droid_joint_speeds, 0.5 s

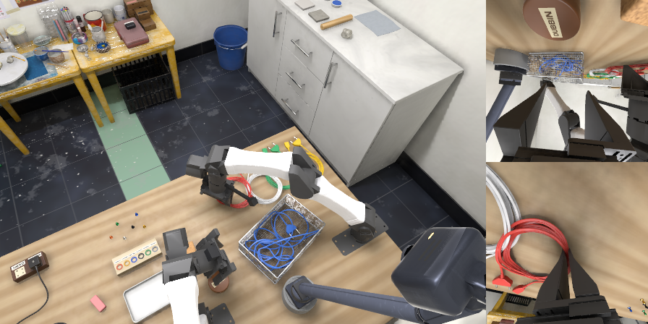R joints 47 55 46 76 90 9, 368 38 18, 3 3 -100, -62 79 1, 7. L joints 14 -44 147 55 35 -69, 179 151 103, 1 -85 -53, 100 -4 8, 71. Camera -99 274 1039, 48 -30 -83, -50 -87 2

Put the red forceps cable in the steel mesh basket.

[-0.05, 0.05, -0.39, 0.33, -0.02, -0.05, 0.99, 0.00, 0.00, 0.00, 0.00, 0.00, 0.00, 0.06]
